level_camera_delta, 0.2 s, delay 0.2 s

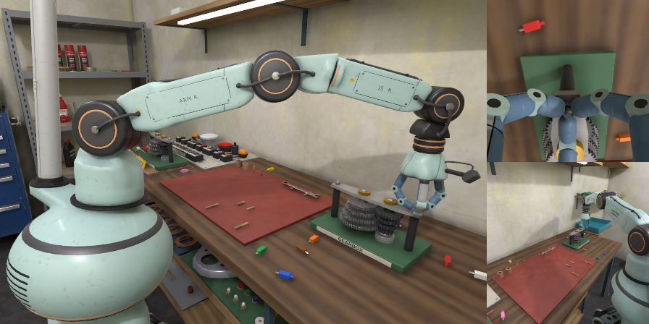R 410 319 628, 0 100 0, -100 0 -9, 8, tips 0 -12 132, 10 6 132, -10 6 132. Base. Camera 1246, 0 30 95, 100 -1 0

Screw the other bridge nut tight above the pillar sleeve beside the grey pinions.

R500501500500475500505t500496500i503502500m497502500 B500500500
